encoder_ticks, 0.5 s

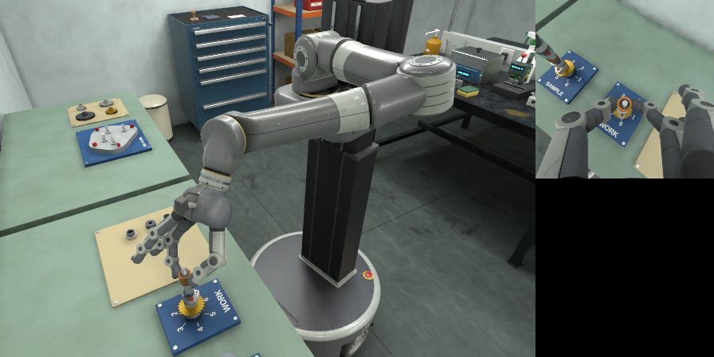R joints -79 83 -81 119 104 72 -2, 658 212 995, 58 19 -79, 34 -94 2, 19, tips 0 -23 176, 30 97 176, 0 19 178, -30 108 170. Torso joints 862. Base. Camera 848 678 1551, -54 -62 -58, -75 66 -1
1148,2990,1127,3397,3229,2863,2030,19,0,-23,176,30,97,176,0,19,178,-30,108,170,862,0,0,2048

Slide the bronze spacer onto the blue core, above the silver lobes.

1154,3020,1162,3390,3283,2849,2019,4,0,-13,173,30,97,176,0,7,174,-30,108,170,862,0,0,2048
